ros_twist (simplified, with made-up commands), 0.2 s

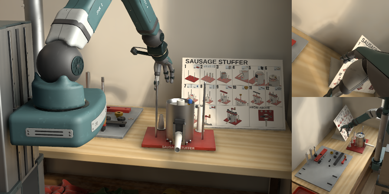R 299 599 1035, 1 7 -100, 41 91 7, 96, tips 16 -12 123, 24 106 124, 6 106 126. Base. Camera 348 -998 1391, -7 97 -25, 100 8 1

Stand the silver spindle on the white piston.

twist: {linear: {x: 0.000, y: 0.003, z: 0.000}, angular: {x: 0.00, y: 0.00, z: 0.00}}
gripper: {position: 0.096}
thumb: {thumb_x: 0.000, thumb_y: 0.000, thumb_z: 0.000}
index: {index_x: 0.000, index_y: 0.000, index_z: 0.000}
middle: {middle_x: 0.000, middle_y: 0.000, middle_z: 0.000}
cmd_vel: {linear: {x: -0.239, y: 0.000}, angular: {z: 0.00}}
